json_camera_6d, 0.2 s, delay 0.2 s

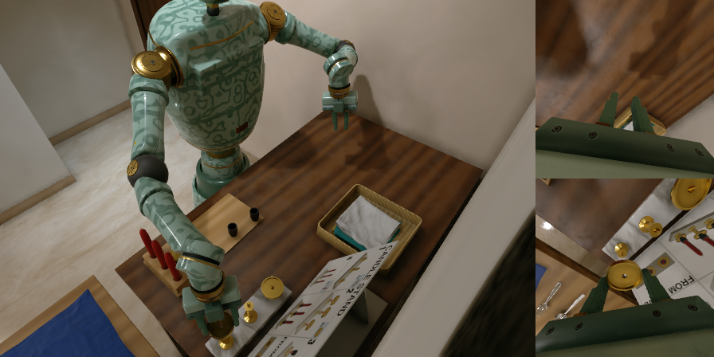R -104 320 738, 9 82 57, 96 -22 16, 58. L 255 -183 1167, 17 77 62, 95 4 -31, 24. Base. Camera 897, -2 -69 -72
{"right": {"position": [-0.104, 0.320, 0.738], "rotation": [-0.250, -0.533, 0.808, 0.964, -0.217, 0.155], "gripper": 0.058}, "left": {"position": [0.255, -0.183, 1.167], "rotation": [0.267, -0.638, 0.723, 0.948, 0.040, -0.314], "gripper": 0.024}, "base": [0.000, 0.000, 0.000]}

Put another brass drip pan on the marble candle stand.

{"right": {"position": [-0.104, 0.332, 0.749], "rotation": [-0.248, -0.532, 0.809, 0.964, -0.215, 0.155], "gripper": 0.053}, "left": {"position": [0.255, -0.183, 1.167], "rotation": [0.267, -0.637, 0.723, 0.948, 0.040, -0.314], "gripper": 0.024}, "base": [0.000, 0.000, 0.000]}
